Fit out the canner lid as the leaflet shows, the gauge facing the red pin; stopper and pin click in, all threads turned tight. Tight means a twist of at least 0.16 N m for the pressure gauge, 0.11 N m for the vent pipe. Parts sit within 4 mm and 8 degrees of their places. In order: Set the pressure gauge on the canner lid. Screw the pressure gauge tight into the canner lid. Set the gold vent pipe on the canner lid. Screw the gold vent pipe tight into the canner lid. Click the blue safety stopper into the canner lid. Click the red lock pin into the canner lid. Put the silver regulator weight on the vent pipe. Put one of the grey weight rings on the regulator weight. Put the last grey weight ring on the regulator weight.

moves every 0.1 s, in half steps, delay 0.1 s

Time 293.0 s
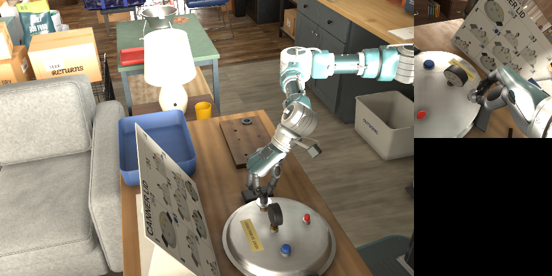C534 R523681441500600500406500466011t515530624i524556626m506556626r490542556l478542551e559631533

Rt500498500i499503500m500502500
Rt500497500i500504500m500503500
R503490500t500491500i500512500m500512500r500499502l501499503
R503474500t500487500i500516500m500516500r500499506
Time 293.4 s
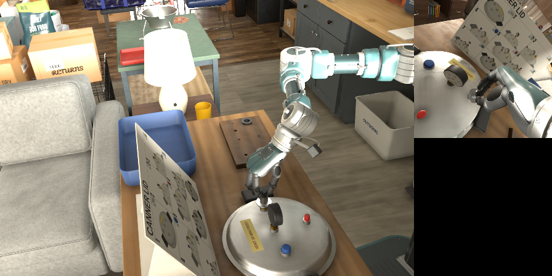C534 R523681441500600500406500466016t515528624i523560626m506559626r490542556l478541551e559631533

R505464521500502500500t500484500i500518500m500519500r500500505l501498504
R510464555500504500500t500483500i500517500m500518500r500500503l501499505e511478553
R515480588500506500500i500513500m500513500r500500502
R516500605500506500500t500495500r500500502
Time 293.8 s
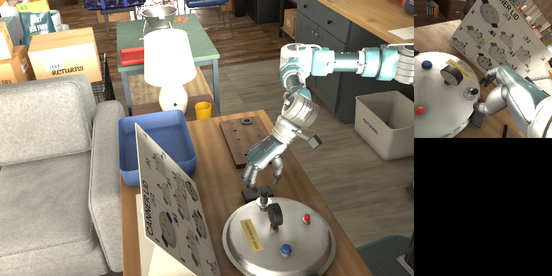C534 R524675446500600500406500467054t515511625i524580626m506580626r490541562l479539556e560628538

R516516608500506500500r500500502l500500502
R516522608500506500500r500500502
R516520608500506500500r500500502e549504598
R517518610500506500500
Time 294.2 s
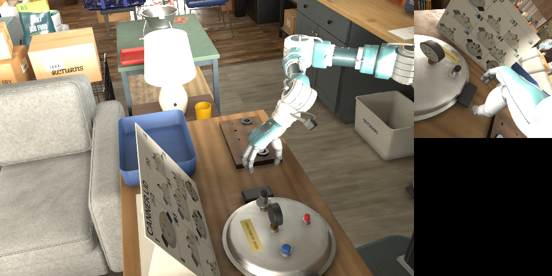C534 R526677470500600499404500471066t515506625i524587626m506587626r490541564l479539559e569629562

R517520610501506499500r500500501
R517522610503506500500
R516522608501506501500
R517528607500506500500
